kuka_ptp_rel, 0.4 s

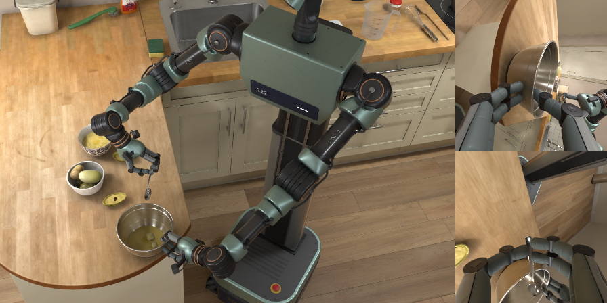R joints 6 41 99 78 -107 -102, 400 -311 128, -17 54 -82, -41 72 56, 2, tips 0 -12 130, 12 8 130, -12 8 131. L joints 46 -16 28 53 -77 79, 573 -134 91, -11 -87 -48, -6 -47 88, 13, tips 0 9 145, 12 -21 146, -12 -22 147. Torso joints 871. Camera 1249 416 1495, -58 -31 -75, -52 86 5

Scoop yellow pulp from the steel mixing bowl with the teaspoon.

R: PTP_REL {A1 5.39, A2 -4.22, A3 -4.69, A4 2.46, A5 -1.44, A6 15.75}
R: GRIP(0.0)
L: PTP_REL {A1 -0.04, A2 -0.01, A3 0.08, A4 -0.03, A5 -0.02, A6 0.03}
L: GRIP(0.0)
L: SET_index({index_x 0.0, index_y -1.6, index_z 0.6})
